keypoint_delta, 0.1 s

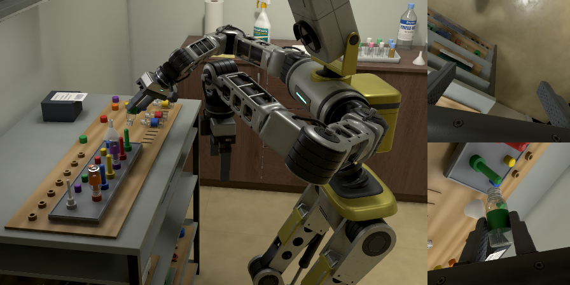R -234 588 1410, -70 71 0, -51 -50 -70, 30. L 18 546 995, 0 100 0, 18 0 -98, 110. Base. Camera 1607, 0 45 90, 100 -1 0

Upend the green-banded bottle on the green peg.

R494487484485486503512510489 L500500500
